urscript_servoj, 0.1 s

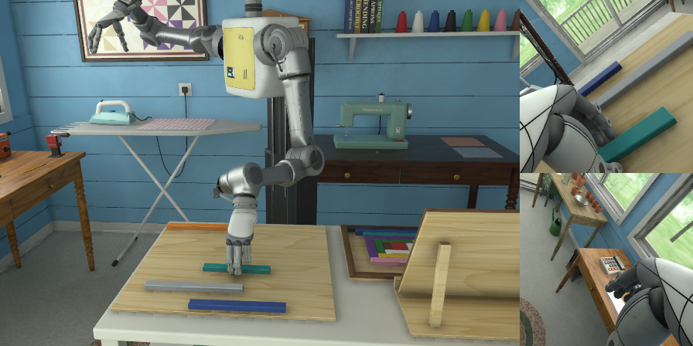R joints 51 86 -12 118 -97 94 -137, 496 -330 547, 0 0 -100, 100 0 0, 104, tips 9 -10 133, 25 112 135, 7 113 135, -11 113 131. L joints -3 14 14 98 -9 -69 42, 466 550 25, 0 0 -100, -63 -78 1, 29, tips 15 -28 134, 25 -73 136, 7 -73 135, -11 -44 71. Torso joints 867. Base. Camera 948 1423 604, -51 -80 -31, -84 54 -2
servoj([0.8887, 1.4932, -0.2086, 2.0615, -1.6873, 1.6387, -2.3909]) # right
rq_move(0) # right
set_thumb([0.009, -0.010, 0.133]) # right
set_index([0.025, 0.112, 0.135]) # right
set_middle([0.007, 0.113, 0.135]) # right
set_ring([-0.011, 0.113, 0.131]) # right
servoj([-0.0584, 0.2515, 0.2362, 1.7050, -0.1521, -1.2066, 0.7308]) # left
rq_move(184) # left
set_thumb([0.015, -0.028, 0.134]) # left
set_index([0.025, -0.073, 0.136]) # left
set_middle([0.007, -0.073, 0.135]) # left
set_ring([-0.011, -0.044, 0.071]) # left
set_torso([0.867])
set_base([0.000, 0.000, 0.0000])

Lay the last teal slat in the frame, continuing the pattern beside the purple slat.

rq_move(196) # left
set_thumb([0.015, -0.032, 0.134]) # left
set_index([0.025, -0.069, 0.136]) # left
set_middle([0.007, -0.071, 0.135]) # left
set_ring([-0.011, -0.044, 0.072]) # left
set_base([0.000, 0.000, -0.0002])
